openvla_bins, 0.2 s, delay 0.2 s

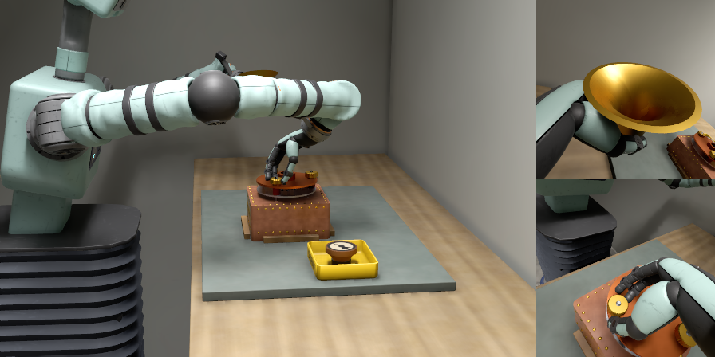R 19 -1 1552, -34 94 -7, -50 -11 86, 27, tips 9 18 103, 22 60 105, 5 57 103. L -21 -211 1979, 9 53 -84, -100 3 -8, 27, tips 13 -19 105, 20 -58 105, 5 -60 105. Base. Camera 1363, -1 -97 -25

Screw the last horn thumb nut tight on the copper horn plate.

128 128 128 128 128 128 121 128 129 129 127 127 128 128 131 129 128 128 128 128 128 128 39 128 128 128 128 128 128 128 128 128 128 128 128
